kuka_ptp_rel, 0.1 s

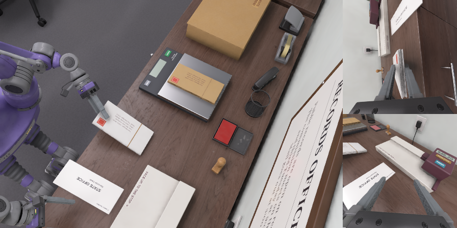R joints 20 -9 93 53 57 101, 470 -192 133, 62 45 -64, 62 -78 5, 80. L joints 24 -35 105 63 48 27, 343 183 77, 80 -33 -50, -53 -1 -85, 24. Torso joints 172. Camera 767 -311 1274, -15 46 -87, 88 46 10

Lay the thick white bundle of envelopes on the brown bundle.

L: PTP_REL {A1 -0.08, A2 -0.04, A3 -1.99, A4 1.83, A5 -0.58, A6 -1.64}
L: GRIP(0.0)
